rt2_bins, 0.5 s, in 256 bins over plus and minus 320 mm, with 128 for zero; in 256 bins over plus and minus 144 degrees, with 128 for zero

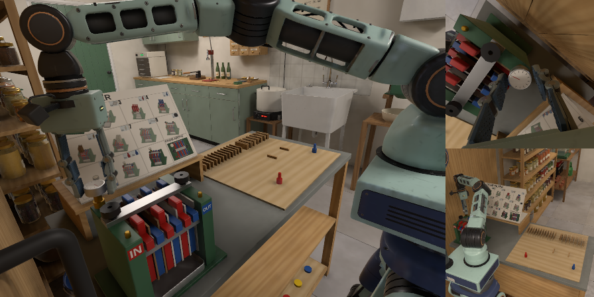R 507 441 246, 0 0 -100, 63 78 0, 49. Base. Camera 23 571 486, 63 -67 -38, -74 -67 -4

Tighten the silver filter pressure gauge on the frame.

0 128 128 128 128 128 135 237 128 128 128
